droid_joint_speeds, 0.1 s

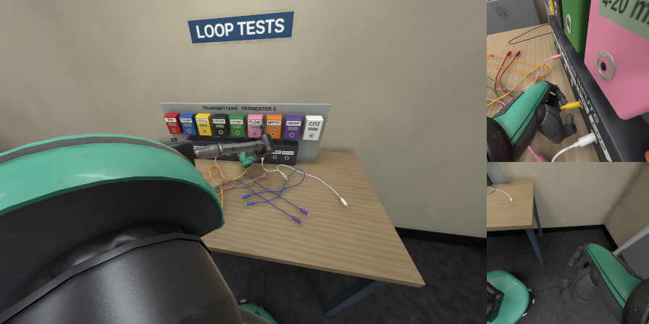R joints -14 48 43 108 84 -95 -4, 342 -435 177, -23 39 -89, 97 18 -17, 12, tips 17 28 106, 18 66 108, 6 43 74, -10 40 66, -21 39 60. L joints 43 60 -51 77 32 -89 159, 490 562 35, 44 23 -87, 67 -73 14, 9, tips 18 -30 107, 18 -64 108, 7 -44 70, -10 -40 64, -22 -40 56. Torso joints 293. Base. Head 52 37. Camera 86 67 559, 45 63 -64, 78 -62 -6

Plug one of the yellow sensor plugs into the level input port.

[0.00, 0.00, 0.00, 0.00, 0.00, 0.00, -0.01, 0.87, 0.000, 0.000, 0.000, 0.000, 0.000, 0.000, 0.000, 0.000, 0.000, 0.000, 0.000, 0.000, 0.000, 0.000, 0.000, 0.00, 0.00, 0.00, 0.01, 0.00, -0.01, 0.01, 0.90, 0.000, 0.000, 0.000, 0.000, 0.000, 0.000, -0.010, 0.000, 0.034, 0.000, 0.000, 0.000, 0.000, 0.000, 0.000, 0.000, 0.000, 0.000, 0.00, 0.00, 0.00]
